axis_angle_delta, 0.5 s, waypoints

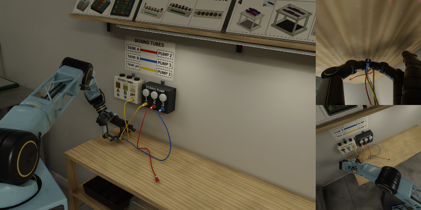R 699 539 848, 27 -53 -80, 95 26 15, 8, tips 0 -18 158, 30 100 174, 0 13 160, -30 96 176. Base. Camera -18 -726 1632, 57 73 -37, 80 -60 5

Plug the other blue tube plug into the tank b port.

position: -9.7 2.0 0.2; rotation: 0.01 0.03 1.00 6.9; gripper: 0.0; thumb: 0.0 0.2 -0.1; index: 0.0 0.6 -0.3; middle: 0.0 -0.4 -0.2; ring: 0.0 1.1 -0.6
base: 0.0 0.0 0.0
